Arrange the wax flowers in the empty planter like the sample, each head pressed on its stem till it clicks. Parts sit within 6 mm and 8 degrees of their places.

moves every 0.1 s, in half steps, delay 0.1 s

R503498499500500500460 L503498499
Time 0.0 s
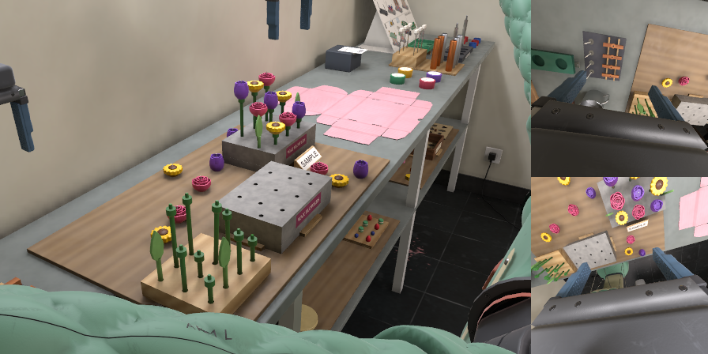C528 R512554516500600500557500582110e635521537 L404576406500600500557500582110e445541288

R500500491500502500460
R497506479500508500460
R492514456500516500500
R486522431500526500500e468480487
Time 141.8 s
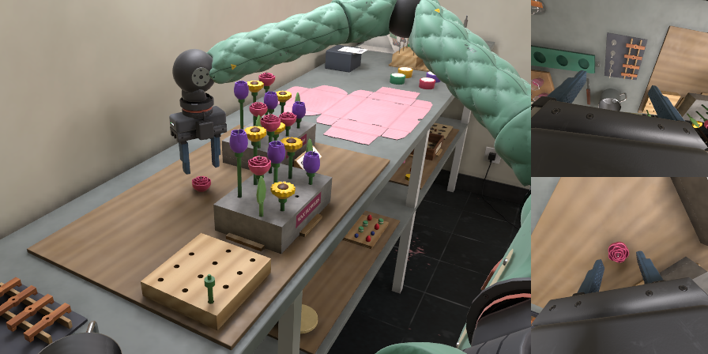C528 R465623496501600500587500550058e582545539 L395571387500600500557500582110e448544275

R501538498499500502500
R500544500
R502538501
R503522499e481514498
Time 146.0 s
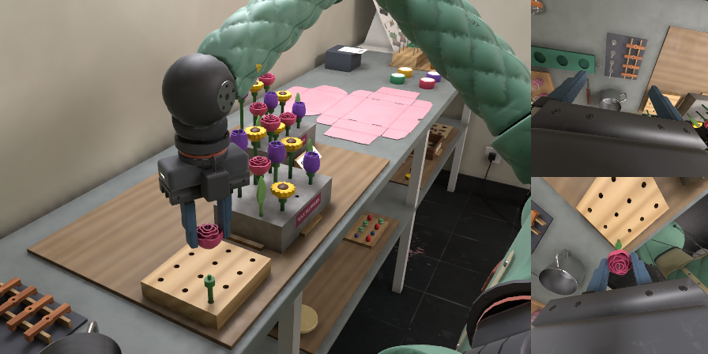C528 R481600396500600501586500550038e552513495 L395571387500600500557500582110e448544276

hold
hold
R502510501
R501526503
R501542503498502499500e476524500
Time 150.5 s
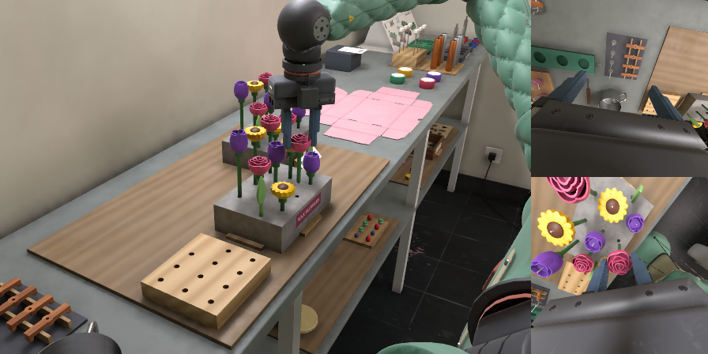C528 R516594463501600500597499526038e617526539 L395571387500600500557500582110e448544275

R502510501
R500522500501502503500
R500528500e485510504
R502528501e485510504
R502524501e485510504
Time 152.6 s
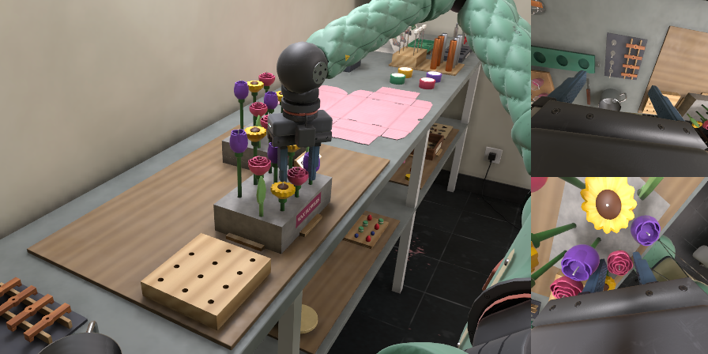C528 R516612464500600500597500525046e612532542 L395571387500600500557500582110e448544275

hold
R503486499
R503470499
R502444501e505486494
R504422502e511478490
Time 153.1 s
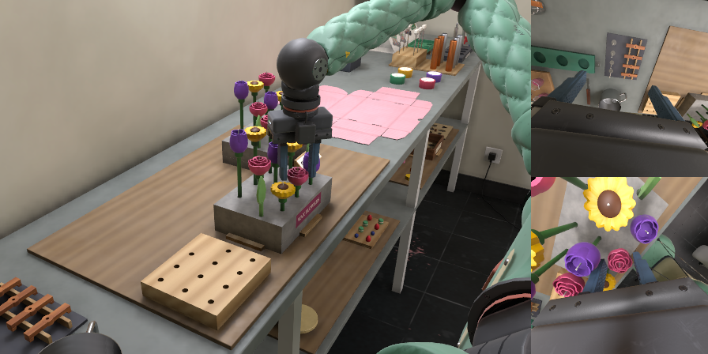C528 R516609463500600500597500525046e613531541 L395571387500600500557500582110e448544275

R504404500e513474486
R502398501500500500540e512472484
R501396503500500500540e509470482
R499396502500500500540e506472483
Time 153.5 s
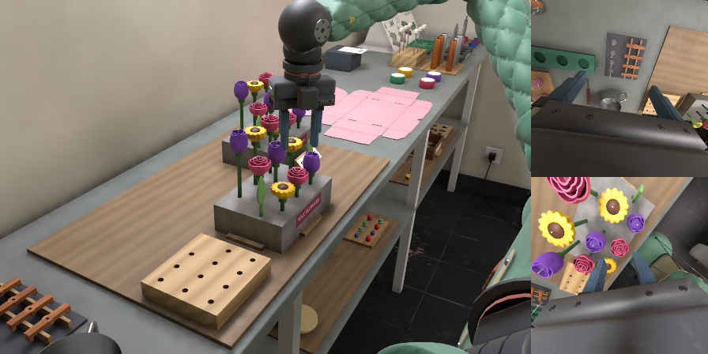C528 R516589464499600500597501525053e618523537 L395571387500600500557500582110e448544275

R499400502500500500540e501474483
R499410502500500500525e499476484
R498422504e495480487
R498436504e493486488
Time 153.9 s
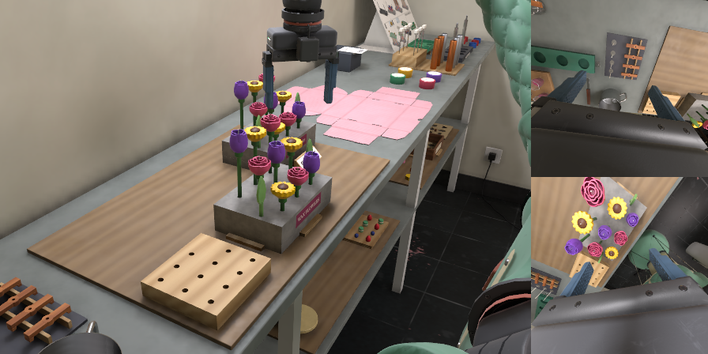C528 R515571464499600500597500525109e620519535 L395571387500600500557500582110e448544275

R498458504e490492493
R501476503e488496497
R501488503e489500499
hold
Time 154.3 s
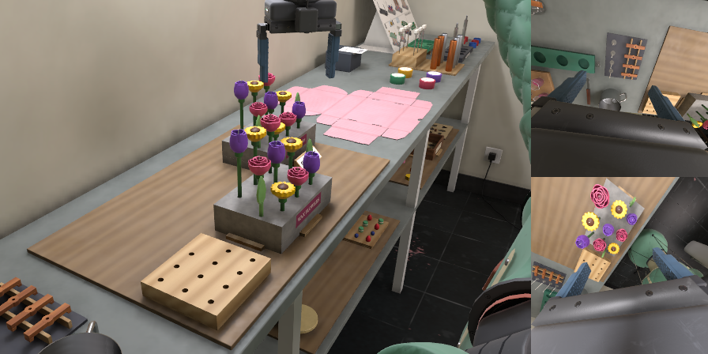C528 R514562464500600500597500525110e621516533 L395571387500600500557500582110e448544275

hold
hold
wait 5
R504496500
hold
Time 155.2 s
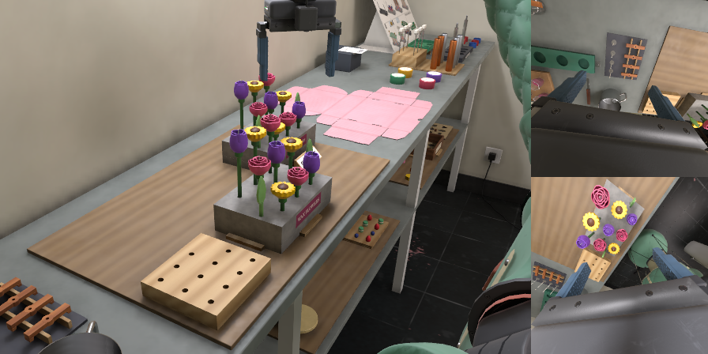C528 R514562465500600500597500525110e621516532 L395571387500600500557500582110e448544275

hold
hold
hold
hold
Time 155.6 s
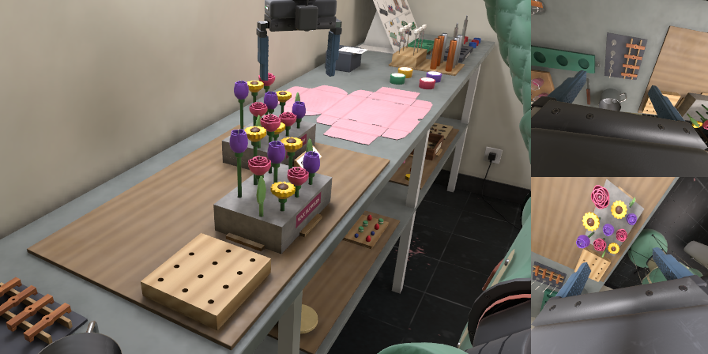C528 R514561464500600500597500525110e621516532 L395571387500600500557500582110e448544275

hold
hold
hold
hold
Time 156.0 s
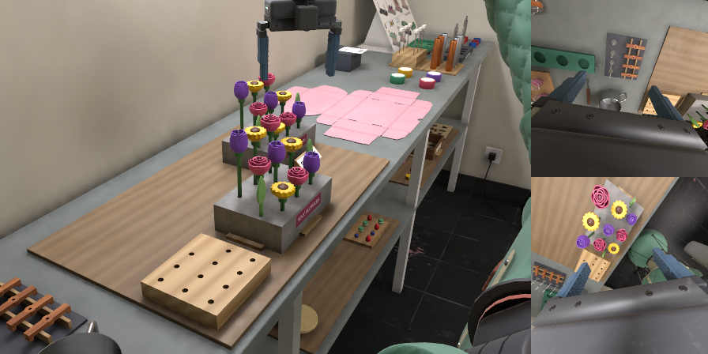C528 R514561464500600500597500525110e621516532 L395571387500600500557500582110e448544275

done
